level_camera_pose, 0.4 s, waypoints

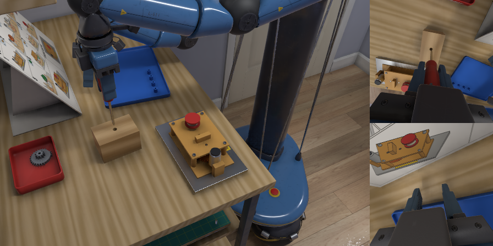R -298 686 862, -20 98 -10, -20 6 98, 42. L -177 524 617, 0 100 0, -48 0 87, 27. Base. Camera 723, 0 72 70, 100 0 0
R426672465480598490480506598042 L456631404500600500452500587027 B500500500

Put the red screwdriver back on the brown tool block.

L456635404500600500452500588000
